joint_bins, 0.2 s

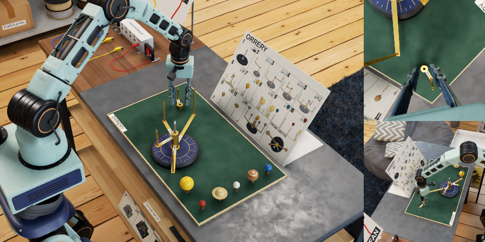R joints -21 53 -9 82 9 45 -43, 589 149 51, 0 0 -100, -78 62 0, 38. Torso joints 410. Base. Camera -186 -1033 1242, 41 61 -68, 84 -55 1

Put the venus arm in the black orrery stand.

128 132 129 127 128 125 128 71 128 128 128 128
